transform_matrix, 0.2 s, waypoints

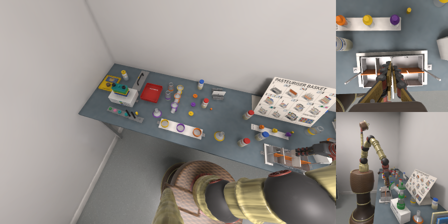R 411 -516 113, 12 0 -99, 2 -100 0, 2. Base. Camera 37 204 896, 45 15 -88, 30 -95 0
matrix: 0.993 0.020 0.117 0.411 0.020 -1.000 0.001 -0.516 0.117 0.001 -0.993 0.113; gripper: 0.002
base: 0.000 0.000 0.000

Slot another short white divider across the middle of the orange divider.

matrix: 0.993 0.020 0.117 0.411 0.020 -1.000 0.002 -0.516 0.117 0.001 -0.993 0.108; gripper: 0.000
